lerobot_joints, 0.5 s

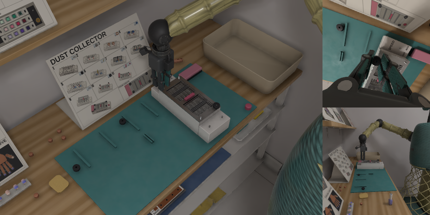R joints 114 31 55 101 -72 -66 -120, 753 -98 145, 0 0 -100, -1 -100 0, 21. Torso joints 643. Base. Camera 82 604 1124, 45 -47 -76, -73 -69 0
{"j1.pos": 114.5, "j2.pos": 30.8, "j3.pos": 54.9, "j4.pos": 100.8, "j5.pos": -71.6, "j6.pos": -65.7, "j7.pos": -120.0, "grip.pos": 19, "t1.pos": 643.0, "forward.pos": 0.0, "left.pos": 0.0, "turn_left.pos": 0.0}

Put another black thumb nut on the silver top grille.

{"j1.pos": 112.4, "j2.pos": 33.0, "j3.pos": 55.8, "j4.pos": 99.8, "j5.pos": -73.8, "j6.pos": -66.5, "j7.pos": -140.3, "grip.pos": 0, "t1.pos": 643.0, "forward.pos": -0.1, "left.pos": 0.0, "turn_left.pos": 0.0}
